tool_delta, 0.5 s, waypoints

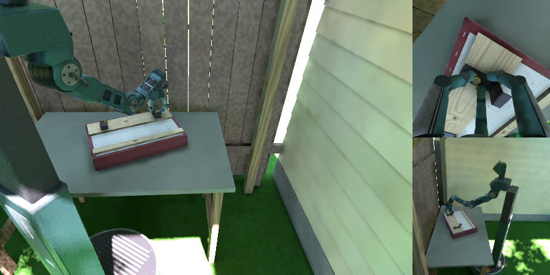R -251 709 1208, 0 100 -1, 45 -1 -90, 27, tips 0 -22 153, 18 11 152, -19 11 153. Base. Camera 819, 3 59 81, 100 -5 0

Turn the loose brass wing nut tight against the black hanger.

R497501498495502557501t500501499i500500500m499500500 B500500500
